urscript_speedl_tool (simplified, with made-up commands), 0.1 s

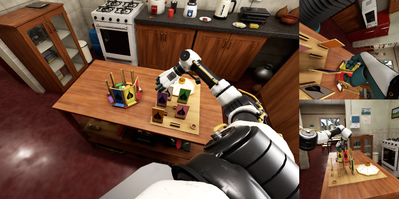R 66 546 543, -33 86 39, -72 4 -69, 23, tips 15 28 124, 24 66 125, 6 66 126, -10 40 66, -22 39 60. Base. Head -35 50. Camera 1542, 0 77 64, 100 0 0

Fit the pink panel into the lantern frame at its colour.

speedl(in_tool([0.152, -0.011, -0.091, -0.39, 0.14, -0.52]), a=5)
rq_move(194)
set_thumb([0.000, 0.000, 0.000])
set_index([0.000, 0.000, 0.000])
set_middle([0.000, 0.000, 0.000])
set_ring([0.000, 0.000, 0.000])
set_little([0.000, 0.000, 0.000])
set_base([0.000, 0.000, 0.00])
set_head([0.00, 0.00])
